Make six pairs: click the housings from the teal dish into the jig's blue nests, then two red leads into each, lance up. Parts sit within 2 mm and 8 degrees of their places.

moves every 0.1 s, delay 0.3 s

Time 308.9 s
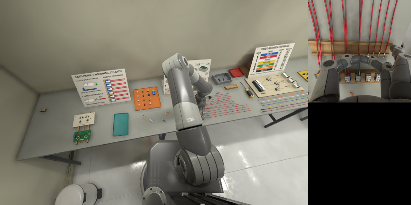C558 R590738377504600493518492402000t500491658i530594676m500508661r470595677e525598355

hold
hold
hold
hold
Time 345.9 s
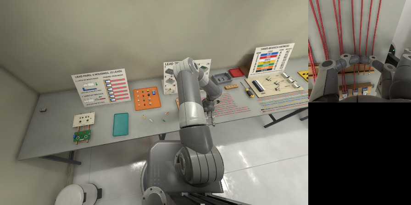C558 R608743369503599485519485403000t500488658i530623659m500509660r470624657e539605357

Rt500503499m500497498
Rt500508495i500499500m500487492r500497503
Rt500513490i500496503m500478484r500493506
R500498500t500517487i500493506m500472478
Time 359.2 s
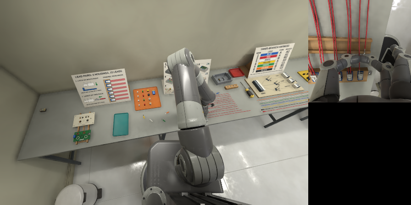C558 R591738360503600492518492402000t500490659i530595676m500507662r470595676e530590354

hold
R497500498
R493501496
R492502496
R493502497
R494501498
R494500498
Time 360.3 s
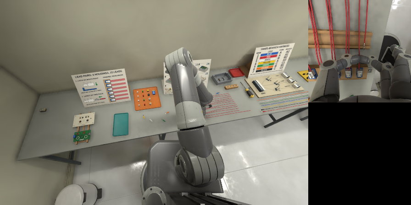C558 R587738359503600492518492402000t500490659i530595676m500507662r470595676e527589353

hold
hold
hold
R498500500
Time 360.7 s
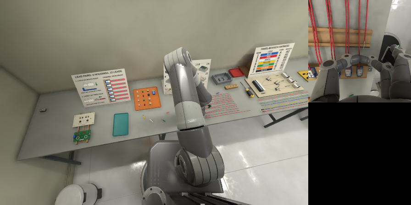C558 R585738358503600492518492402000t500490659i530595676m500507662r470595676e526589353

R499500500
R500500500
R501500500
R501500500
R501500500
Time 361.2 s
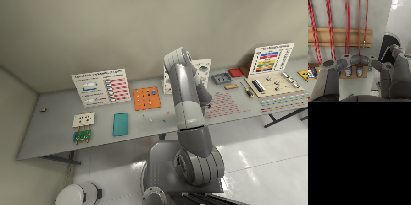C558 R585738358503600492518492402000t500490659i530595676m500508662r470595676e526589353

hold
hold
R498500500
R497500500
R497500500
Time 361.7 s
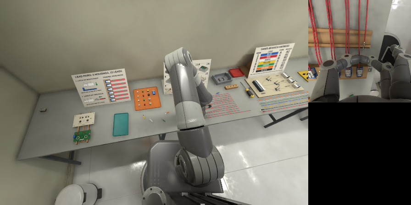C558 R586738358503600492518492402000t500490659i530595676m500508662r470595676e527589353

hold
hold
R500500500
hold
hold
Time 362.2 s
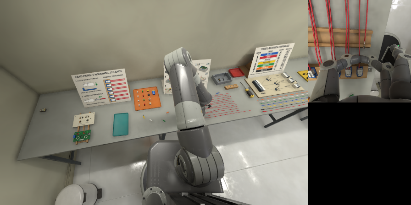C558 R586738358503600492518492402000t500490659i530595676m500508662r470595676e526589353

hold
R500500500
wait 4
Rt500511491i500508496m500480486r500509496
Rt500502496i500517491m500495494r500520489
Rt500495499i500522487m500505498r500522486
Rt500495499i500519487m500506498r500520486
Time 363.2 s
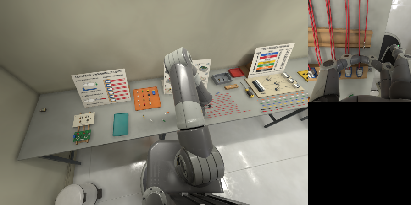C558 R586738359503600492518492402000t500490659i530595676m500508662r470595676e527589353

Rt500494500i500514489m500506500r500513490
Rt500495500
Ri500505496m500501500
Rr500501499
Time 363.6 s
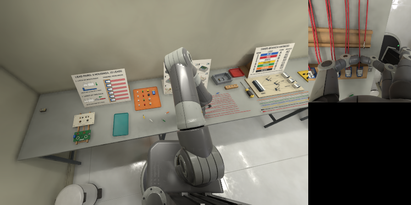C558 R586738358503600492518492402002t500487658i530618662m500512660r470620661e527589353

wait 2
Rt500499501
R501498500r500502498
R504492500t500500501
R511488500499500500500
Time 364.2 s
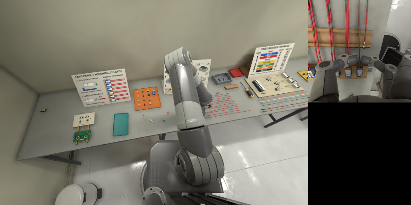C558 R586738359503600492518492402007t500483657i530625657m500514660r470623658e527589353

R524493501497500500500t500502500
R536500502496500500500r500503497
R542503502496500500500
R540505502497500501500
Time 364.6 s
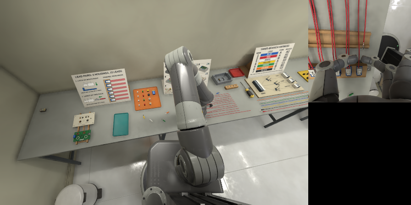C558 R588735359503600492518491402007t500483658i530625657m500514660r470623659e528588353

R528510501498500500500
R516515501499501500500
R506515501
R501512500500500499500
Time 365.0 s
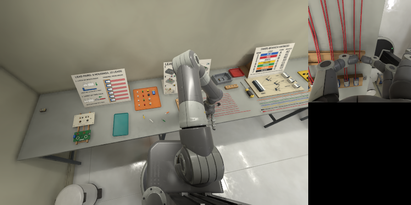C558 R605736359503599486518486403006t500485658i530625657m500514660r470623659e538595356

R499506500
hold
hold
hold
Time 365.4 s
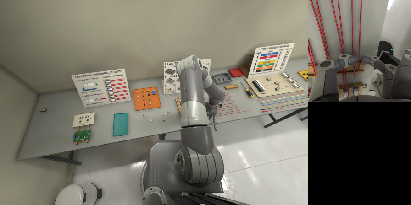C558 R609742359503599485517484403006t500485658i530625657m500514660r470622659e542601357

R500500500
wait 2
Rt500504500m500495500r500502498
hold
R500500499t500504500
Rt500504500m500495500
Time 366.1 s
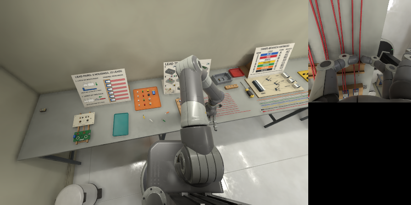C558 R609743359503599485517484403006t500485658i530625657m500514660r470622659e542602357

Rt500504500m500495500
Rt500504500m500495500
Rt500502499m500494499
Rt500507495i500498502m500488492r500501499
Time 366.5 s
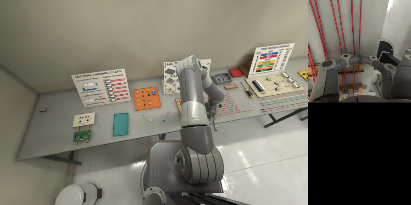C558 R609743359503599485517484403000t500488658i530625657m500509660r470621660e542602357

Rt500513491i500494505m500479485r500498502
Rt500518487i500491508m500473479r500494505
R500498500i500492507r500492506
R498491500i500492506r500492506
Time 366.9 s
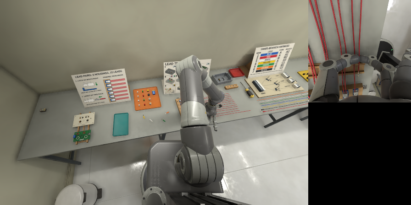C558 R609743359503599485517484403000t500489659i530625657m500508662r470621660e542601357

R494485499502500500500i500492506r500493505
R486487498504499500500i500494504r500493504
R479493497505499500500i500498501r500494504
R478497497504500500500r500495503
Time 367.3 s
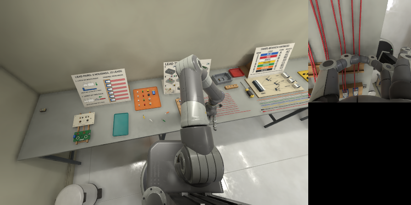C558 R609742359503599485517484403000t500490659i530617664m500507661r470614666e541600357

R480499497503500501500r500494503
R485500497r500496502
R490501498500500500500i500504497r500496502
Rr500496502
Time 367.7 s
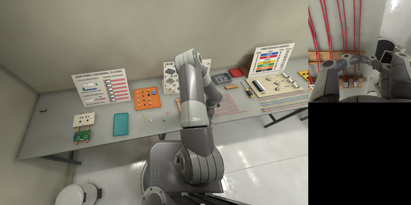C558 R601737358503600492518491402000t500490659i530604673m500507661r470606671e538591355

hold
Rr500497501
Rr500497501
Rr500497501
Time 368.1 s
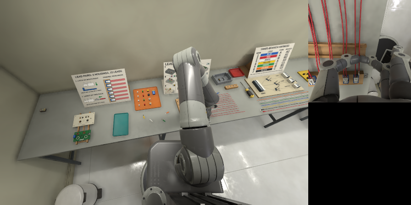C558 R597737357503600493518492402000t500490659i530602674m500507661r470601674e536589354

Rr500497501
hold
hold
hold
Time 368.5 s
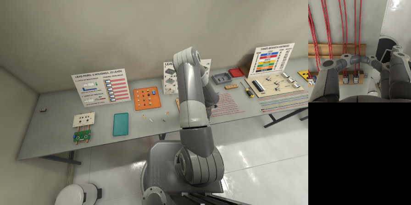C558 R597738357503600493518492402000t500490659i530601674m500507661r470596676e536589354

hold
hold
R499502502
R497504504
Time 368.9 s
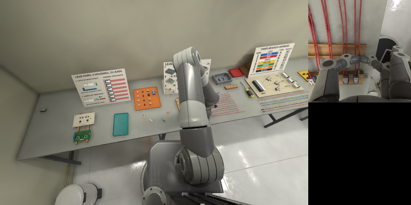C558 R597738357503600493518492402000t500490659i530601674m500507661r470594676e536589354

R496503502
R495501500
R495500499
R495500499
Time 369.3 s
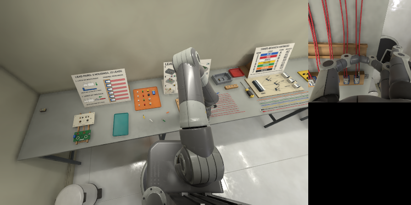C558 R596738358503600493518492402000t500490659i530601674m500507661r470594676e535590354

R495500499
R495500499
R496500499
R496500499
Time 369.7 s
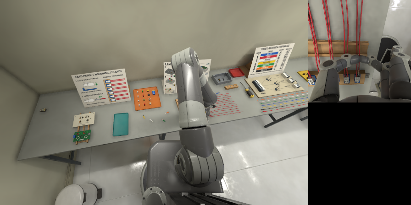C558 R594739358503600493518492402000t500490659i530601674m500507661r470594676e534590354

hold
hold
hold
hold
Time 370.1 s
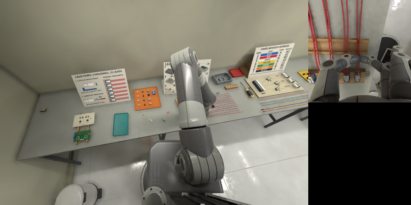C558 R592739358503600493518492402000t500490659i530601674m500507661r470594676e533589354

hold
R496499499
R493499498
R492499498
R492499498
R493499499
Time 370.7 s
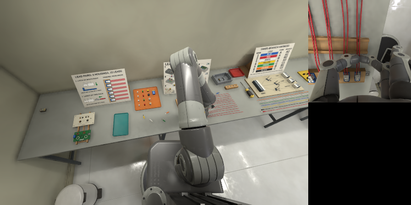C558 R591739358503600493518492402000t500490659i530601674m500507661r470594676e532589354

R493500499
R493500499
R494500499
R494500499
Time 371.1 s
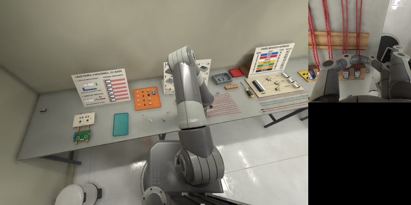C558 R588738357503600493518492402000t500490659i530601674m500507661r470594676e530588353

R493500499
hold
hold
hold
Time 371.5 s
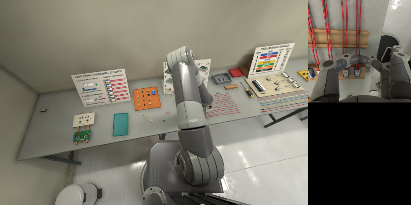C558 R586738356503600493518492402000t500490659i530601674m500507661r470594676e529587353

hold
hold
hold
R494501499
R493501499
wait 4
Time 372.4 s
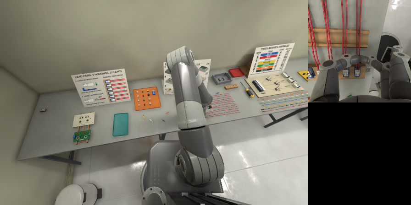C558 R586738356504600493518492402000t500490659i530601674m500507661r470594676e528587353

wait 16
R496500500
R500500500
R502500501
R504500501
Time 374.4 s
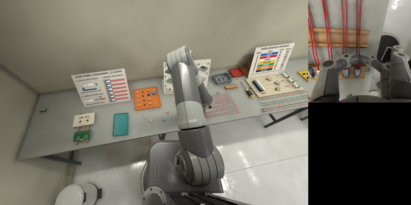C558 R586738356504600493518492402000t500489659i530601674m500507661r470594676e528587353

R506499501
R506499501
R505499501
hold
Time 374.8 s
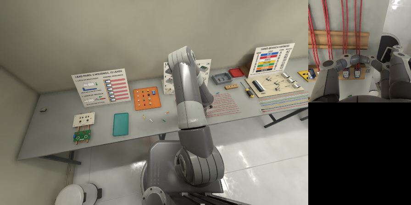C558 R588738357503600493518492402000t500489659i530601674m500507661r470594676e530588353

hold
hold
R497500500
R495500499
R494500499
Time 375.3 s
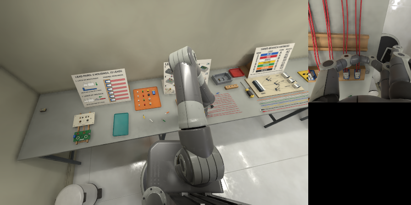C558 R590738357503600493518492402000t500489659i530601674m500507661r470594676e531588354

R495500499
R496500499
R496500499
R495501499
